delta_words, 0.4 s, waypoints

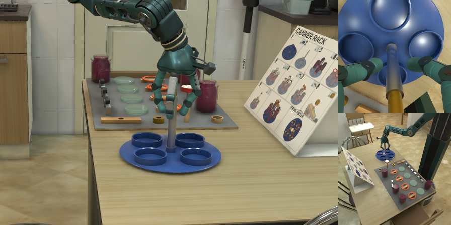R 28 395 1277, -6 100 -2, -93 -6 -35, 38, tips 0 -28 152, 24 14 153, -24 14 153. Base. Camera 509, 2 30 95, 100 -5 0

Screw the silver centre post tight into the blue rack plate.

R up 1 ccw 46 open 1t500500500i500500500m501499500 B500500500
